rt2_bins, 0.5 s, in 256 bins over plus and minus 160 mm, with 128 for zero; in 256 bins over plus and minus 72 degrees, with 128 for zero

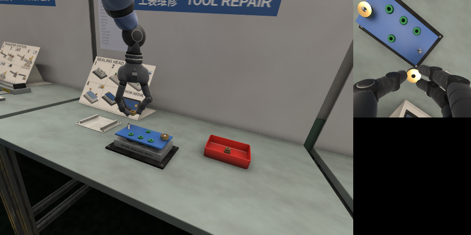R 580 -553 119, 1 0 -100, -40 91 -1, 19, tips 0 -21 176, 15 21 178, -15 19 177. Base. Camera 10 -823 351, 92 15 -37, 21 -97 11

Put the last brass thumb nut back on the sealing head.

0 93 124 122 128 128 154 248 128 128 128 128 129 128 128 128 128 128 128 128
